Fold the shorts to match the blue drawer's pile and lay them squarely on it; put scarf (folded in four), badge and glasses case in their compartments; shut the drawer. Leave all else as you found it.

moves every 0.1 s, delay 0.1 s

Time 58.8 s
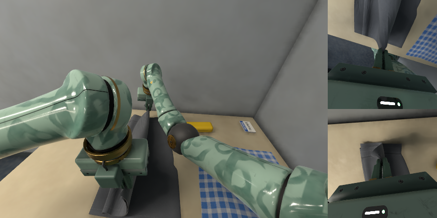C535 R476597385483596521598515511005e513570311 L476577282500600500600500499004e407542265 E474535

R486488501502503506500 L478489502500506501500
R486488501502503507500 L478489502500505501500
R485488501501503507500 L478489501500504501500e482486486
R485489502501503507500 L478490501
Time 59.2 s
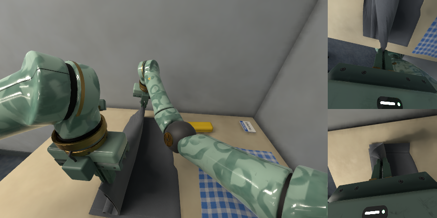C535 R470592385475594524597524507005e510567310 L467573283500600500600500490004e400537260 E474535

R485489502501503508500 L478490502
R485490501501503508500 L477491502
R485490501502503508500 L477491502e484489484
R485490501502503508500 L478491502e485489484
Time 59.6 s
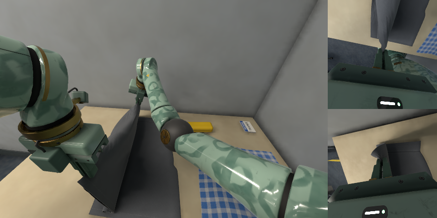C535 R463588386466590526594534503005e508565309 L457569284500600500599500489004e393533253 E474535

R485490501501503508500 L478491502
R487491501501502507500 L482492501
R491494501501501505500 L487495501
R495496500501501503500 L493497500
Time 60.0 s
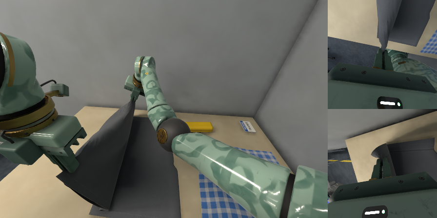C535 R457584387458586529590544501005e506564308 L448566285500600500599500490004e389531248 E474535

hold
L500499499
hold
hold
